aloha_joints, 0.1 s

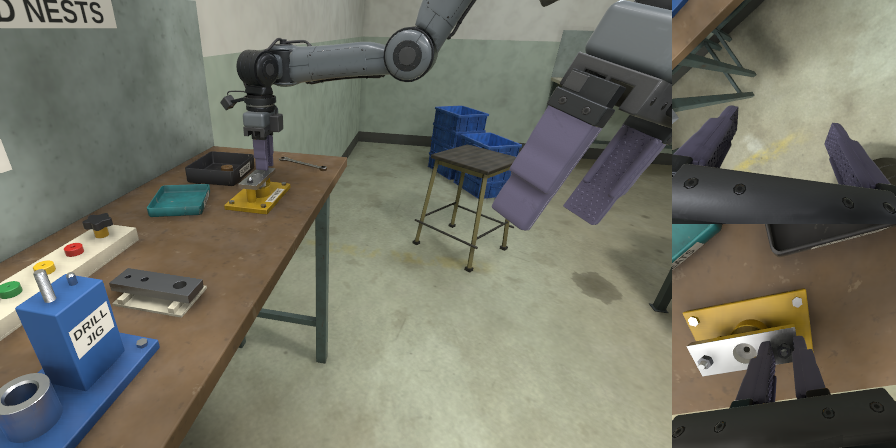R joints 14 18 48 66 -70 -89 -116, 391 -566 73, 0 0 -100, -69 -73 0, 22. L joints 3 4 -22 123 35 -111 80, 426 129 250, 21 -22 -95, -98 -2 -21, 94. Torso joints 624. Camera 703 264 364, -47 -76 -46, -86 52 2
[0.047, 0.069, -0.381, 2.138, 0.619, -1.929, 1.397, 1.00, 0.251, 0.320, 0.835, 1.158, -1.230, -1.548, -2.033, 0.23, 0.624]

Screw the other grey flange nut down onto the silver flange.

[0.047, 0.070, -0.380, 2.139, 0.619, -1.929, 1.397, 1.00, 0.251, 0.327, 0.828, 1.152, -1.246, -1.542, -2.057, 0.00, 0.624]
